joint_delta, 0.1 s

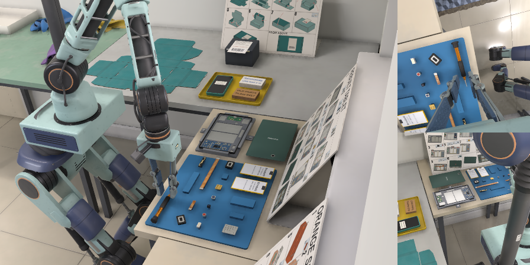R joints -17 33 -49 121 38 43 32, 406 -160 826, 0 0 -100, -100 -4 0, 26. Torso joints 282. Base. Camera 889 -959 1642, -35 75 -57, 93 37 -8

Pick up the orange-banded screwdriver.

R504501501500502499496500 B500500500
